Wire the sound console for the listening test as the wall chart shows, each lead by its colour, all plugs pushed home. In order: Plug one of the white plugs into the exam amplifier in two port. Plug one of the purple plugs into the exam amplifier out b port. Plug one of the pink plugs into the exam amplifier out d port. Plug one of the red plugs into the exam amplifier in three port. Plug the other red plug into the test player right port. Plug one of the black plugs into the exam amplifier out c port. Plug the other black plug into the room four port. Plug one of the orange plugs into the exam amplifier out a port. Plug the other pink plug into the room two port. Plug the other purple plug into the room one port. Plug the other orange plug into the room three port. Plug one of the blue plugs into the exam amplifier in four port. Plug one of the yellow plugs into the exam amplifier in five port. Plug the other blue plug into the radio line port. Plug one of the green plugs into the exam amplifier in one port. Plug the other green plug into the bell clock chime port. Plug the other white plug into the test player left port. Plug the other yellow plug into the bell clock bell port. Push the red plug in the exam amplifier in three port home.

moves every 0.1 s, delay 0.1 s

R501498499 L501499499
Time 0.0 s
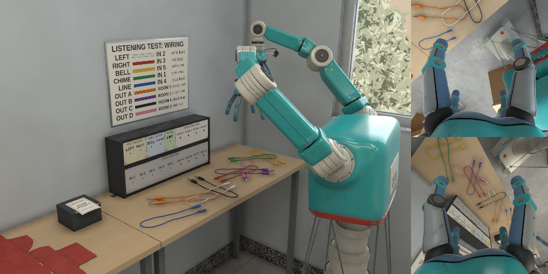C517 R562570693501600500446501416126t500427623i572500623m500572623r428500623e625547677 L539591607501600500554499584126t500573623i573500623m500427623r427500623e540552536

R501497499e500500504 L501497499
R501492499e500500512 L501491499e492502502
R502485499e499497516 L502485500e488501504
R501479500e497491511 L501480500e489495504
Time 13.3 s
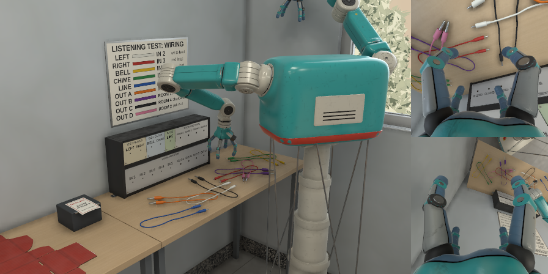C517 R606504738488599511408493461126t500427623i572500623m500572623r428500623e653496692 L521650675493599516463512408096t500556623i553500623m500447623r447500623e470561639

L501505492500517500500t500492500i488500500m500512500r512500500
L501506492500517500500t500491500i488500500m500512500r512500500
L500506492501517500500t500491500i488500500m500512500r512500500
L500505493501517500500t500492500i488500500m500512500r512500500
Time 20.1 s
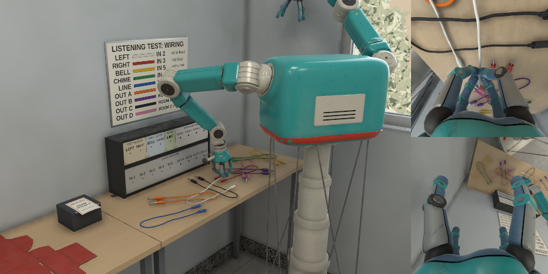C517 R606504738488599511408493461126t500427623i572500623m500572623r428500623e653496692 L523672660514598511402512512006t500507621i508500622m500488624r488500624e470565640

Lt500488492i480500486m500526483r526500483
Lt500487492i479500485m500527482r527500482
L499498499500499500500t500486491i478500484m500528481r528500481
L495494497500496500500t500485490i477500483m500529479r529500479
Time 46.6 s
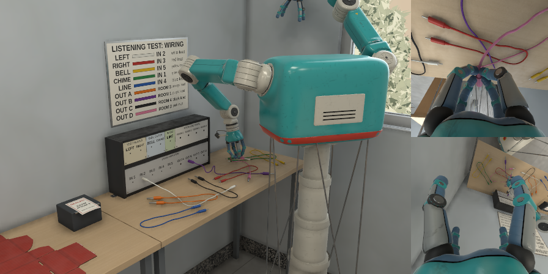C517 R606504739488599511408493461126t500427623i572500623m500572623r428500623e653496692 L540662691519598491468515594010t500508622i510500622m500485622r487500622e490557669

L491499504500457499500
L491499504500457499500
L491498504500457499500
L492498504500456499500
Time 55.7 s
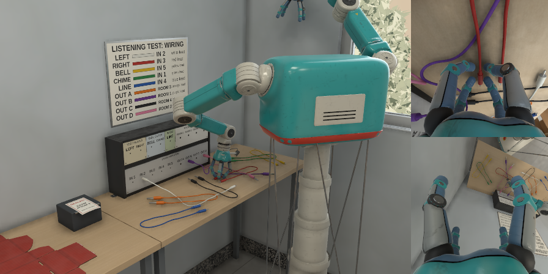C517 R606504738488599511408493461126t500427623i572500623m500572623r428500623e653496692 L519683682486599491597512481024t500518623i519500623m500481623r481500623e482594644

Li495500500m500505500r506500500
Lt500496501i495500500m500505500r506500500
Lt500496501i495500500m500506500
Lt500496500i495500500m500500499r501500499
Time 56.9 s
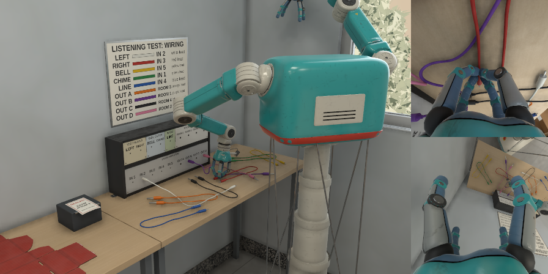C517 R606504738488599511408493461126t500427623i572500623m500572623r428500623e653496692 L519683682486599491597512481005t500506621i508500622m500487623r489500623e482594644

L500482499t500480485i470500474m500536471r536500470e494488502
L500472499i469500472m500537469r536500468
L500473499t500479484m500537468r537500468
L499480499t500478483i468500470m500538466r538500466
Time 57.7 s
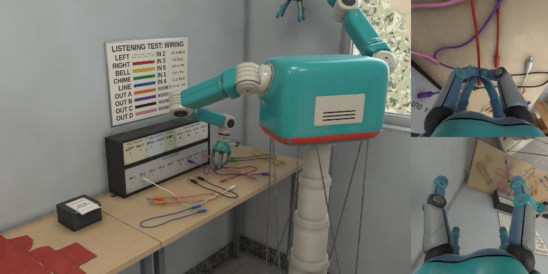C517 R606504739488599511408493461126t500427623i572500623m500572623r428500623e653496692 L519671682486599491597512481005t500506621i508500622m500488624r489500624e478588644

L500499497
L500498490500499500500
L499496480
L499494464500498500500
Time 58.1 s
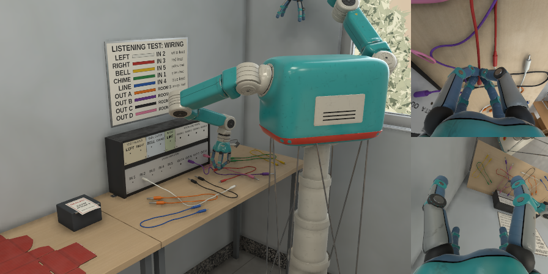C517 R606505739488599511408493461126t500427623i572500623m500572623r428500623e653496692 L519671680486599491597513481005t500506621i508500622m500488624r489500624e478587643

L499493449500497500500
L496493440500497499500e482488464
L491493438
L481494440500501500500
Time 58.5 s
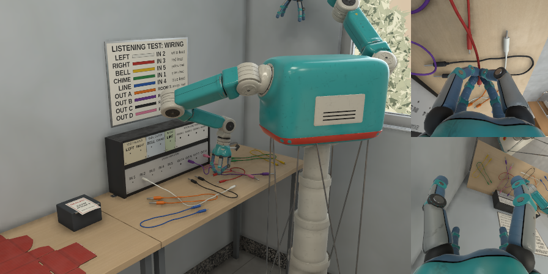C517 R606504738488599511408493461126t500427623i572500623m500572623r428500623e653496692 L517668657487599491598512485005t500506621i508500621m500488624r489500624e471584630

L471497444500503500500
L463499448499505500500
L459499450499506500500
L458499451500507500500
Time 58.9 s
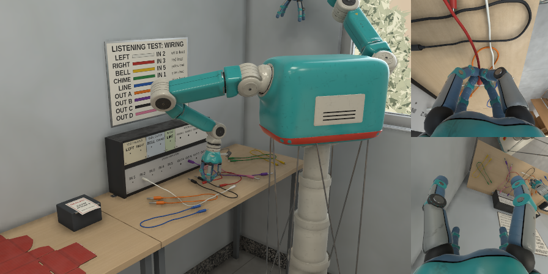C517 R606504738488599511408493461126t500427623i572500623m500572623r428500623e653496692 L504667633486599491597512480005t500506621i508500621m500488624r489500624e465572610

L458499452500507500500
L458499451500506500500
L458499451500506500500
L458499451500507500500
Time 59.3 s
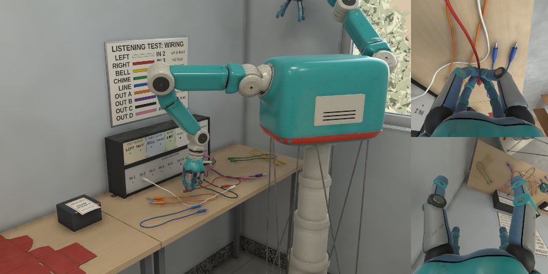C517 R606504738488599511408493461126t500427623i572500623m500572623r428500623e653496692 L486667612486599492595512470005t500506621i507500621m500488624r489500624e465555595

L459499451500507500500
L459499452500506500500
L459499453500507500500
L463495461500509500500
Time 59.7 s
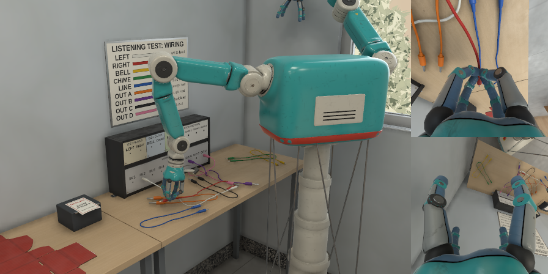C517 R606504738488599511408493461126t500427623i572500623m500572623r428500623e653496692 L468667591485599494591511461005t500506621i507500621m500488624r489500624e467544588

L468491469500511500500
L482489490500515500500
L500490519500519500500
L511491539501521500500
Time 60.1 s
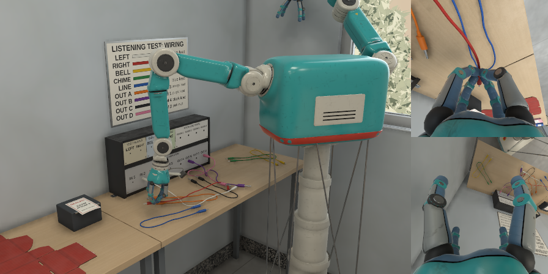C517 R606504738488599511408493461126t500427623i572500623m500572623r428500623e653496692 L457664582485599496584511447005t500506621i507500621m500488624r489500624e469540587

L516494549500525500500
L518497555500529500500
L520499559500531500500
L519500561500531500500
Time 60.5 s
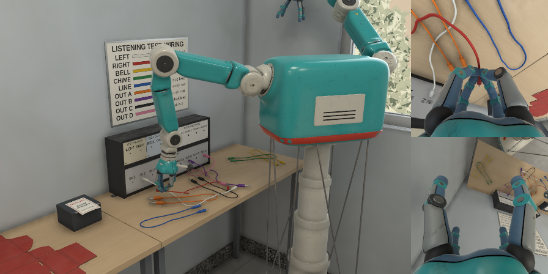C517 R606504738488599511408493461126t500427623i572500623m500572623r428500623e653496692 L464662605485599503554511417005t500506621i507500621m500488624r489500624e468539588

L511503561500528500500
L499506560501524500500
L486509555501517500500e493524520
L478510548500511500500
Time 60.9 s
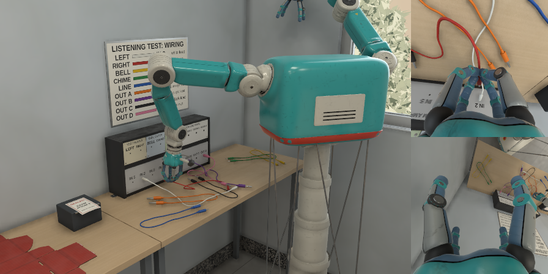C517 R606504738488599511408493461126t500427623i572500623m500572623r428500623e653496692 L467665632487599509519511402005t500506621i507500621m500488624r489500624e466547593

L477508537500507501500
L481507525
L486505515501502500500
L491502508
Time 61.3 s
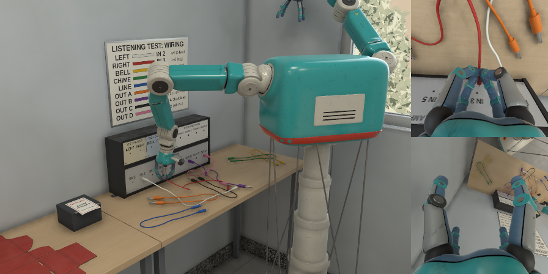C517 R606504739488599511408493461126t500427623i572500623m500572623r428500623e653496692 L458669646488599509511510401005t500506621i507500621m500488624r489500624e464556601

L496500503
hold
L500499500
hold
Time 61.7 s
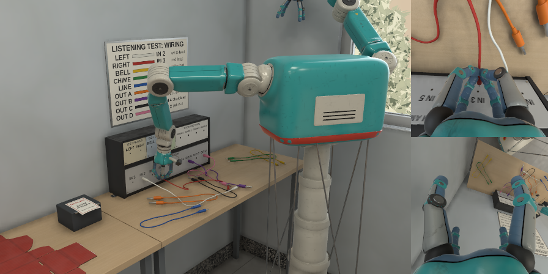C517 R606504739488599511408493461126t500427623i572500623m500572623r428500623e653496692 L456669648488599510510511401005t500506621i507500621m500488624r489500624e464557602

L500499499
L500499500
L497498502500502501500
L494497505501504502500
L492497507501503502500
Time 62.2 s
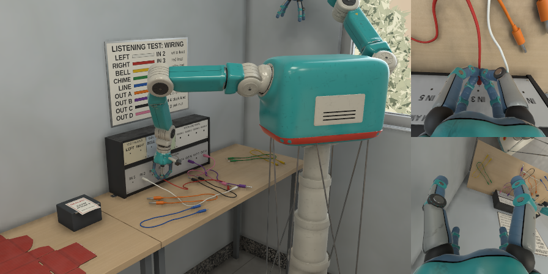C517 R606504738488599511408493461126t500427623i572500623m500572623r428500623e653496692 L455669648487599510508511401005t500506621i507500621m500488624r489500624e464557603

L492498507
L494498505
L496498503
L496499502
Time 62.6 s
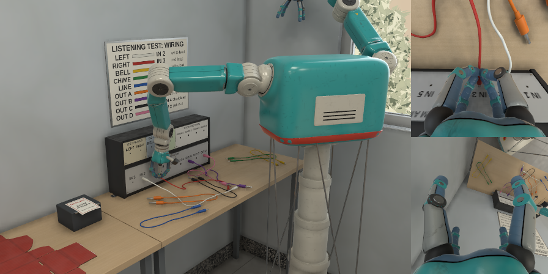C517 R606504738488599511408493461126t500427623i572500623m500572623r428500623e653496692 L452669651487598511505512401005t500506621i507500621m500488624r489500624e464558604

hold
hold
L496499502
L494499504
L493499506
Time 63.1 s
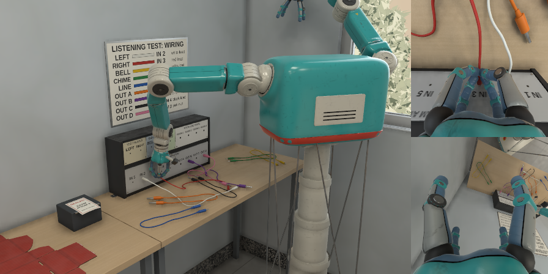C517 R606504738488599511408493461126t500427623i572500623m500572623r428500623e653496692 L452669651487598511505512401005t500506621i507500621m500488624r489500624e464558604

L491498507501500500500
L490498508
L489498509501500501500
hold
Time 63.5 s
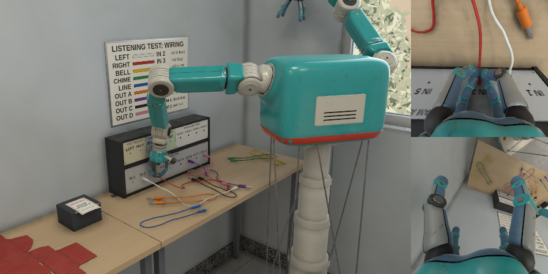C517 R607504738488599512408493461126t500427623i572500623m500572623r428500623e653496692 L451669652487599511505512401005t500506621i507500621m500488624r489500624e464559605

hold
hold
L496499503501500501500
L499499500500500500500t500484488i475500479m500531475r531500475
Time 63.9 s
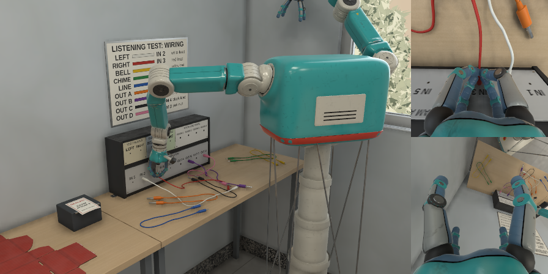C517 R607504738488599512408493461126t500427623i572500623m500572623r428500623e653496692 L450669653488599510505511401005t500506621i507500621m500488624r489500624e464559605

L500499499t500498497i492500494m500514491r513500491
Lt500508502i506500501m500499499r498500499
Lt500510503i508500502m500497500r496500500
Lt500510504i509500503m500496500r496500500
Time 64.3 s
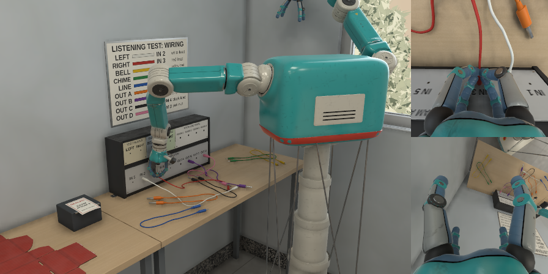C517 R606504739488599511408493461126t500427623i572500623m500572623r428500623e653496692 L450669653488599510505511401007t500507620i509500621m500487623r488500623e464559605

Li507500502m500497500r496500500
Lt500501501i502500501r498500500
L500500499t500499500
Lt500499499m500501500r501500500
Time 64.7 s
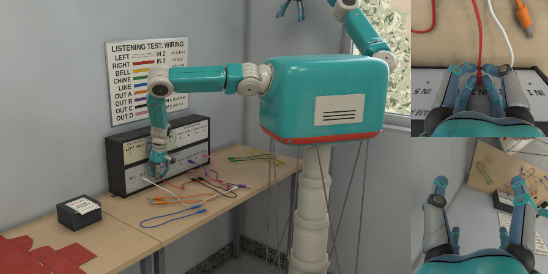C517 R606504739488599511408493461126t500427623i572500623m500572623r428500623e653496692 L450669653488599510505511401019t500517624i517500624m500484623r484500623e464559605

Lt500499499m500501500
Li499500499
hold
hold
L502495498t500507500i508500500m500493500r493500500
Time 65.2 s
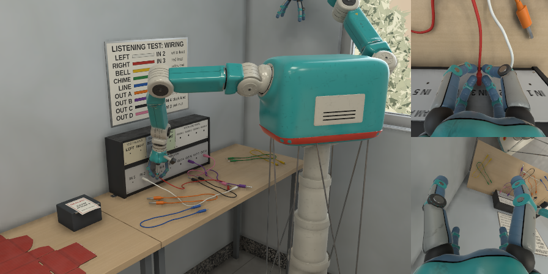C517 R606504739488599511408493461126t500427623i572500623m500572623r428500623e653496692 L450669652488599510505511401018t500515623i515500623m500484623r485500623e464559605

L505491496500501500500i508500500m500492499
L513485494500509500500m500493500
L520481493500519501500m500497500
L525485496500531501500t500501500
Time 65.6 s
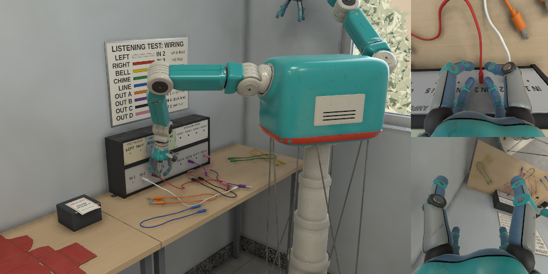C517 R606504739488599511408493461126t500427623i572500623m500572623r428500623e653496692 L453666651488599511500511401030t500522623i521500623m500478623r479500623e464555603

L527492500500539500500r499500500
L527496502500543500500
L527498502500544500500
L528498501501543500500
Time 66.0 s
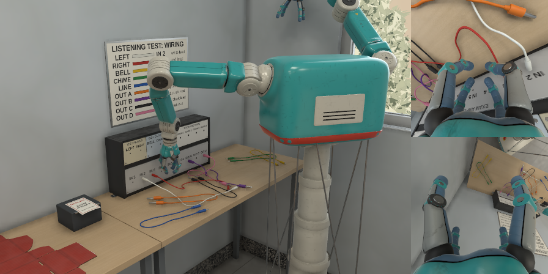C517 R606504739488599511408493461126t500427623i572500623m500572623r428500623e653496692 L466662651496599516441511420032t500522623i523500623m500477623r478500623e464551600

L528499501501543500500
L527499502500544500500
L528499503500544500500
L528499502500543501500e499503510
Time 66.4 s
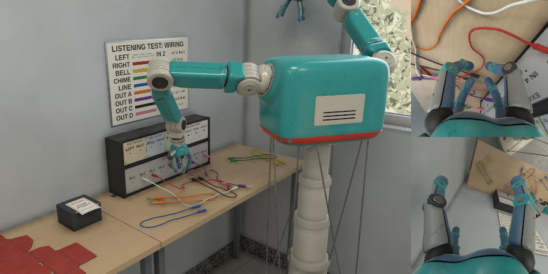C517 R606504738488599511408493461126t500427623i572500623m500572623r428500623e653496692 L478662652508599515405511472032t500522623i523500623m500477623r478500623e464552602

L528499502500543501500e499504512
L527498503500544500500e499505512
L528499502500544500500e499507513
L528499502500544500500
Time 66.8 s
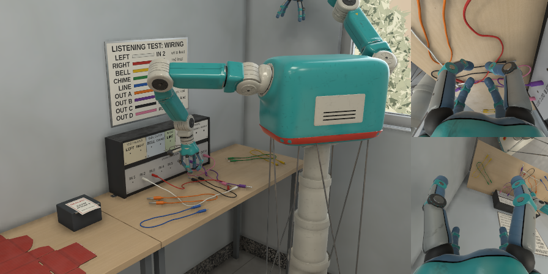C517 R606504738488599511408493461126t500427623i572500623m500572623r428500623e653496692 L490662653515599507408511536032t500522623i523500623m500477623r478500623e464554606

L528499502500544500500
L528499503500543500500
L529499502500543500500
L529499502500543500500
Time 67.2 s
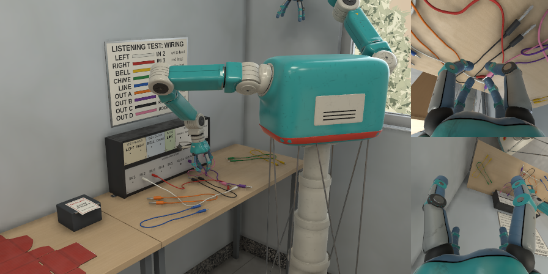C517 R606504738488599511408493461126t500427623i572500623m500572623r428500623e654496692 L503662654517599496449512585032t500522623i523500623m500477623r478500623e464558614

L528499502500543500500
L529499502500544500500
L529501502500543500500e508512533
L529504502500543500500
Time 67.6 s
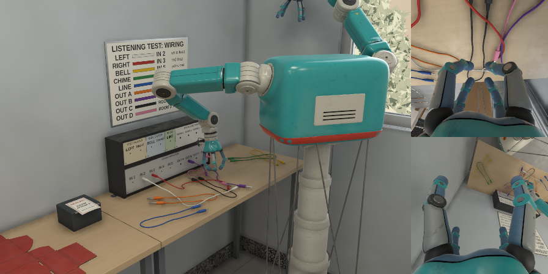C517 R606504738488599511408493461126t500427623i572500623m500572623r428500623e654496692 L515662655511598486512512598032t500522623i523500623m500477623r477500623e465564625

L528508502500542501500
L525516501500537501500
L520521501500530500500
L511519500500518500500
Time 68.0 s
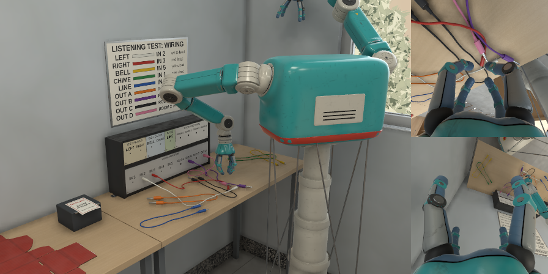C517 R606504739488599511408493461126t500427623i572500623m500572623r428500623e653496692 L526668656501598482565513575032t500522623i523500623m500477623r477500623e471572640

L504513500
L501506499
L500501499
hold
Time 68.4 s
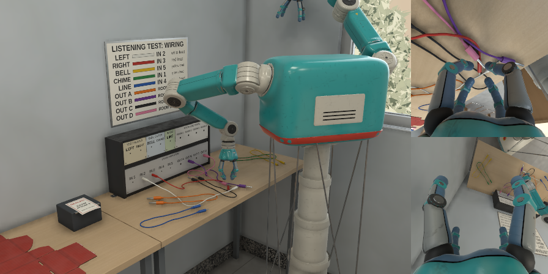C517 R606504738488599511408493461126t500427623i572500623m500572623r428500623e653496692 L528673656500598482572513568032t500522623i523500623m500477623r477500623e475577644

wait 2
L496499503502500500500t500496500i496500500m500504500r504500500
L490499508503500500500t500495500m500505500r505500500
L482500514505499500500t500495500i496500500r505500500
L476501520508499499500t500496500i495500500m500505500r505500500
